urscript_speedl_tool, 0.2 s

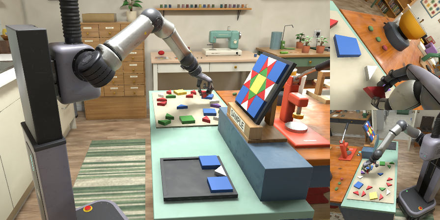R 193 394 1261, 0 100 0, 99 0 15, 18, tips 12 24 104, 20 54 105, 6 55 105, -8 35 48. Base. Camera 1269, 0 36 93, 100 0 0

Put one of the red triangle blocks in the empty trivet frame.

speedl(in_tool([-0.081, -0.013, -0.007, -0.01, -0.01, -1.21]), a=5)
rq_move(246)
set_thumb([0.000, 0.000, 0.000])
set_index([0.000, 0.000, 0.000])
set_middle([0.000, 0.000, 0.000])
set_ring([0.000, 0.000, 0.000])
set_base([0.000, 0.000, 0.00])
